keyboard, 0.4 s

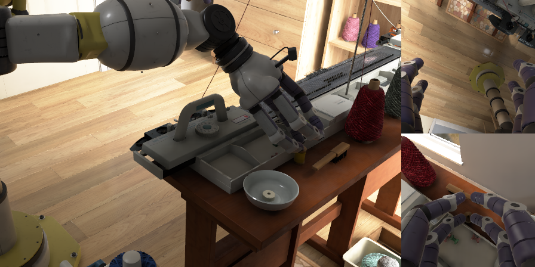R 270 580 960, 70 69 -16, -22 0 -98, 10, tips 29 -18 234, 29 18 234, -29 17 235, -29 -19 234. L -39 388 1326, 0 100 0, -38 0 -93, 202, tips 29 117 235, 29 -117 235, -29 -117 235, -29 117 235. Camera 1410, 2 52 85, 100 -3 0

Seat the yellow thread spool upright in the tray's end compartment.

R> x10 thumb 0 5 1 index 0 -5 1 middle 0 0 -1 ring 0 -1 0
